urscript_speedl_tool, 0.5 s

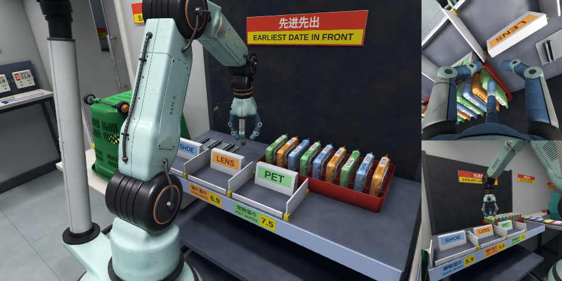R 85 409 869, 0 100 -1, 22 1 98, 42, tips 0 -29 147, 25 14 147, -25 14 147. Base. Camera 556, -3 43 90, 100 8 0

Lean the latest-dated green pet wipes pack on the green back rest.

speedl(in_tool([-0.240, -0.012, 0.002, -0.01, 0.02, 1.40]), a=5)
rq_move(180)
set_thumb([0.000, 0.000, 0.000])
set_index([0.000, 0.000, 0.000])
set_middle([0.000, 0.000, 0.000])
set_base([0.000, 0.000, 0.000])
